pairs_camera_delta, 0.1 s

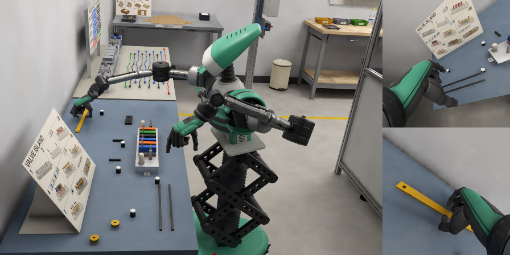R -568 -46 2031, -7 90 42, -100 -3 -9, 16, tips 17 25 106, 17 67 107, 6 43 73, -10 40 65, -21 39 59. L -33 75 1388, -7 90 44, 96 -6 27, 59, tips 15 3 125, 15 -97 125, 6 -44 74, -10 -40 66, -21 -39 59. Base. Camera 897, 7 -90 -44

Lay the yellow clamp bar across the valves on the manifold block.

R: position x=+1 y=+1 z=+1 rotation rx=-0.3 ry=-0.3 rz=-0.5 grip=+2 thumb thumb_x=+0 thumb_y=-1 thumb_z=+1 index index_x=+0 index_y=+2 index_z=+1 middle middle_x=+0 middle_y=+0 middle_z=+1 little little_x=+0 little_y=+0 little_z=+1 | L: position x=+0 y=+0 z=+0 grip=-1 thumb thumb_x=+0 thumb_y=+0 thumb_z=+0 index index_x=+0 index_y=+0 index_z=+1 middle middle_x=+0 middle_y=+0 middle_z=+0 ring ring_x=+0 ring_y=+0 ring_z=-1 little little_x=+0 little_y=+0 little_z=+0 | base forward=+0 left=+0 turn_left=+0.0
